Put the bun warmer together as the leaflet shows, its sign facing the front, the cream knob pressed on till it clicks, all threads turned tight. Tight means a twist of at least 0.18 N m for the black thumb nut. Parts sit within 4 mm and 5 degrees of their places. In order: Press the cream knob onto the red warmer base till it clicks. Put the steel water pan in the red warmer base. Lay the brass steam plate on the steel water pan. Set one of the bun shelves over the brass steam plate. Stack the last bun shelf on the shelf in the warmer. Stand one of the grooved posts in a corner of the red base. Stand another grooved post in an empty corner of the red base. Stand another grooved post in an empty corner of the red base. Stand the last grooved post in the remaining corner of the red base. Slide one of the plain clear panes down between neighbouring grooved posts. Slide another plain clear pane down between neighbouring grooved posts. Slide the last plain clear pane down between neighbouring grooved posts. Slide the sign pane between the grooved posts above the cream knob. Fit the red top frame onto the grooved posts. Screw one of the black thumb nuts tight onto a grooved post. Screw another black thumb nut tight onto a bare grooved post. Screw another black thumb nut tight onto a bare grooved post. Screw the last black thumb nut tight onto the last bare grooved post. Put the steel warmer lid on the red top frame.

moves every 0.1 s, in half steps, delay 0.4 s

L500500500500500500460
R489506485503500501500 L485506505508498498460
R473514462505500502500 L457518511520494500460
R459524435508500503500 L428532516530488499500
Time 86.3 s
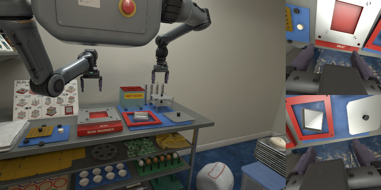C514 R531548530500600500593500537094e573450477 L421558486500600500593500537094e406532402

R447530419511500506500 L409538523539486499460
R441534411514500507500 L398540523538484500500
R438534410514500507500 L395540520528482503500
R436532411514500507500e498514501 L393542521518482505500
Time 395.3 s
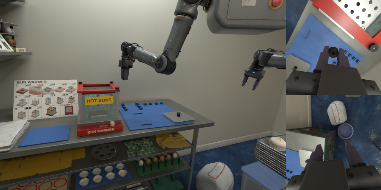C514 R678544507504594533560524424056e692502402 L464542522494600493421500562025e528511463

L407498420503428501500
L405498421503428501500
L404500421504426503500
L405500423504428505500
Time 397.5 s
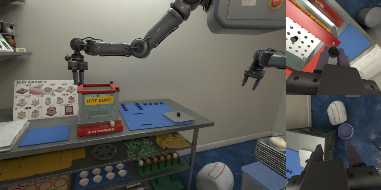C514 R678544507504594533560524424056e692502402 L407545472499600500436499423025e495491466

L504510498
L504512498
L502512499
L500510500
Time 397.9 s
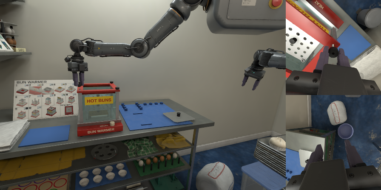C514 R678544507504594533560524424056e692502402 L408547471500600500436500423025e495491466

L500510500
L500500500
L502500499
hold
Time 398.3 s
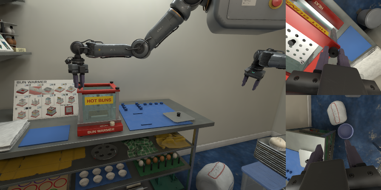C514 R678544507504594533560524424056e692502402 L408549471500600500436500423025e495492467

hold
hold
hold
hold
L500502500499500498500
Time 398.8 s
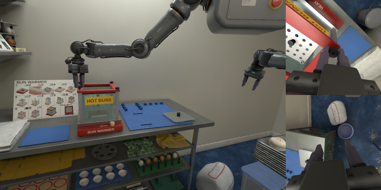C514 R678544507504594533560524424056e692502402 L408549471500600500436500423025e495492467

hold
L497504499
hold
L499502498
L501502497
hold
L504502498500500500500
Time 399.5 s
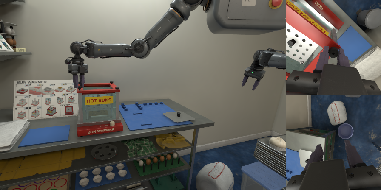C514 R678544507504594533560524424056e692502402 L408550471501600499436500423025e495491467

L502502499
L501504502
L499504503
hold
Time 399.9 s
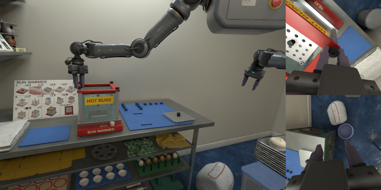C514 R678544507504594533560524424056e692502402 L408550471501600500436500423025e495491467

L497502499
L499504498
hold
hold
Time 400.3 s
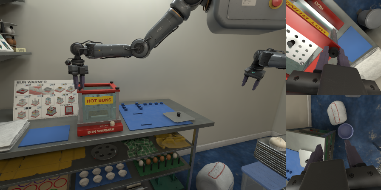C514 R678544507504594533560524424056e692502402 L408551471501600500436500423025e495491467

hold
L500500500501548502504
L500500500501596502500
L499500498501612502500
L500500500500612500500
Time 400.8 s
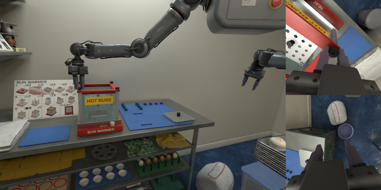C514 R678544507504594533560524424056e692502402 L408551471501600500436500423025e495491468

L500500500500612500500
L499500498500612500500
L500500500500612500500
L500500500500612500500
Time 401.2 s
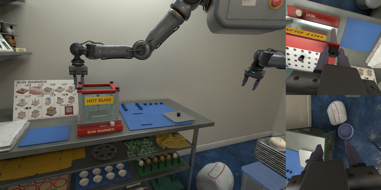C514 R678544507504594533560524424056e692502402 L408551471500600500404500471025e497494466

L500500500500612500500
L498500501500610500500
L498500501500612500500
L498500501500612500500e483486488
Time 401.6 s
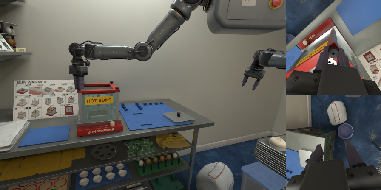C514 R678544507504594533560524424056e692502402 L408551471500600500416500554025e499495463

L500498500500612500500
L500498500502610499500
L500500500500610500500
L498500501500612500500
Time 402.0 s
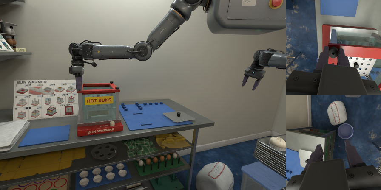C514 R678544507504594533560524424056e692502402 L408552471500600500486500599025e497494462

L500500500500612500500e467466478
L500498500500612500500
L500500500500612500500
L500500500500612500500
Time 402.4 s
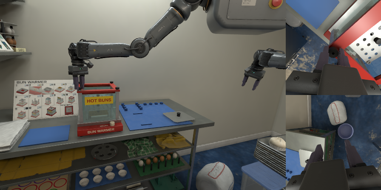C514 R678544507504594533560524424056e692502402 L408551471499600500566500575025e493490459

L500500500500612500500
L500500500500612500500
L500500500500612500500e481470491
L500500500500610500500
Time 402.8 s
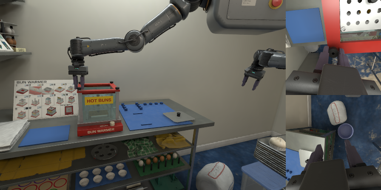C514 R678544507504594533560524424056e692502402 L408552471499600500600501499025e486483453

L500500500500612500500
L500498500500612500500
L498498501500612500500e490482498
L498498501498612501500
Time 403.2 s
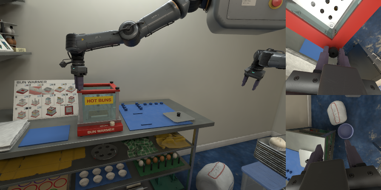C514 R678544507504594533560524424056e692502402 L408552471500600500564500423025e481475450

L498498501499612503500
L497498499501612502500
L499498498500612500500
L499498498498606501510
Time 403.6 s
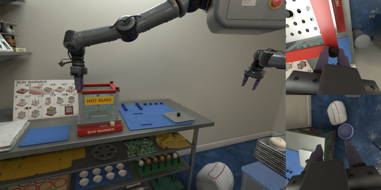C514 R678544507504594533560524424056e692502402 L408552471500600500484501401025e478470449

L497498499498566501509
hold
L497498499501502502500
L500500500501492502500e506512495
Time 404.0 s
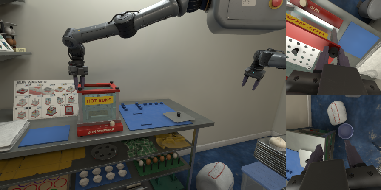C514 R678544507504594533560524424056e692502402 L408552471500600501415501448025e476465449

L502500499500452500500e506514499
L501500502500410500500
L500502500500392500500
L500502500500388500500e508518503
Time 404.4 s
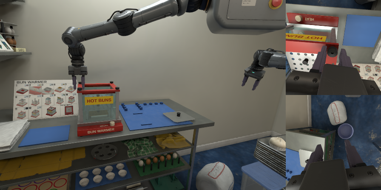C514 R678544507504594533560524424056e692502402 L408551471500600500403500475034e475464449

L500500500500388500500
L500502500502388499500
L500500500502388499500e511522506
L500500500499390498500
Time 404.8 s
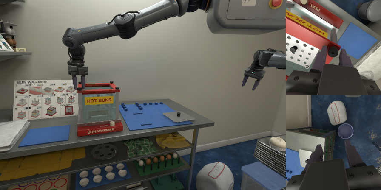C514 R678544507504594533560524424056e692502402 L408552471500600500432500427034e477467448

L500502500499390498500
L500500500500388500500e519532507
L500502500500388500500
L502504499500390500500
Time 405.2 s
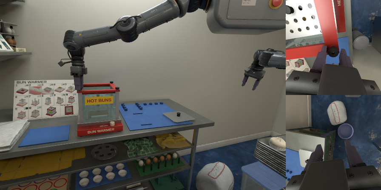C514 R678544507504594533560524424056e692502402 L408552471500600501511501401034e479471449

L498500501500390500500
L500500500500388500500e527540520
L500500500500388500500
L500502500499390498500
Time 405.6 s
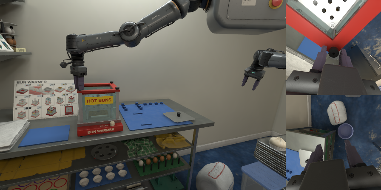C514 R678544507504594533560524424056e692502402 L408552471500600501582500443034e483477451

L498500501500390500500
L500500500500390500500
L502502499500390500500
L500500500500390500500
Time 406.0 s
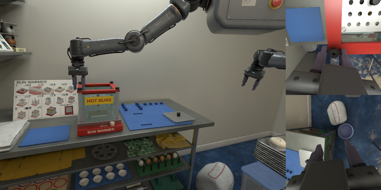C514 R678544507504594533560524424056e692502402 L408552471500600501597500525034e488485455

L500500500500390500500
L498500501500390500500
L500502500500390500500
L500500500499390498500
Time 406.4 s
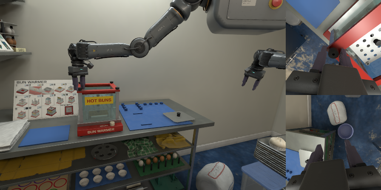C514 R678544507504594533560524424056e692502402 L408552470500600501545499589034e494491459

L500500500499388498500
L498500501498390501500
L500502500498390501500
L500502500500388500500
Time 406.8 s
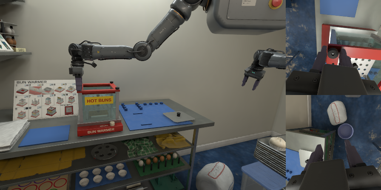C514 R678544507504594533560524424056e692502402 L408552471500600501462499593034e498495462

L499500498500390500500
L499500498500398500485
L500500500500436500500
hold
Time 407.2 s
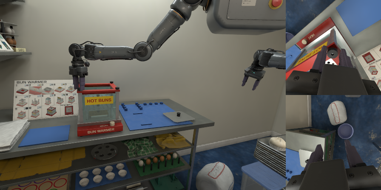C514 R678544507504594533560524424056e692502402 L408552471500600500405500532034e498495464

L500500500500498500500
hold
hold
hold
